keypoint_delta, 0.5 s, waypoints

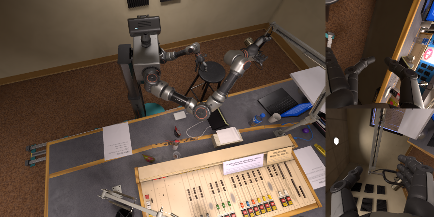R 595 666 723, 91 6 40, 8 94 -32, 83, tips 0 -51 145, 23 50 146, 0 50 146, -23 50 146. L 406 1219 1024, 45 67 -59, 40 -74 -54, 21, tips 0 20 145, 23 -103 129, 0 -18 146, -23 -103 129. Base. Camera 2248, 0 90 45, 100 0 0

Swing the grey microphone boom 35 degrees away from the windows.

R564491545512478462494499527t500500500i500500500m500500500r500500500 L500500500502497497498503502t500500500i500501501m500499500r500501500 B500500500
